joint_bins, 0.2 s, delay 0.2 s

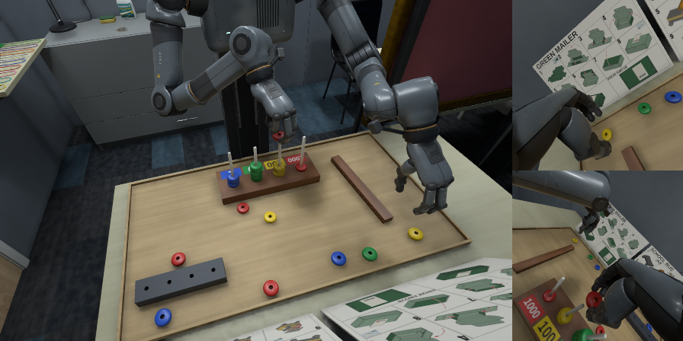R joints 19 19 -42 130 6 -98 37, 465 -24 199, 2 -1 -100, 95 31 1, 29, tips 16 22 124, 25 67 126, 6 67 125, -13 42 57. L joints 36 25 -25 82 17 -74 37, 704 208 136, -1 0 -100, -99 -11 1, 47, tips 17 -15 124, 26 -78 124, 6 -79 125, -13 -41 67. Torso joints 704. Base. Camera 979 -208 631, -68 15 -72, 26 96 -4

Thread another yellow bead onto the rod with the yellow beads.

135 122 120 121 132 132 123 37 128 128 128 128 128 128 128 128 128 128 128 128 131 122 124 98 123 151 133 126 128 128 128 128 128 128 128 128 128 128 128 128 128 128 128 128
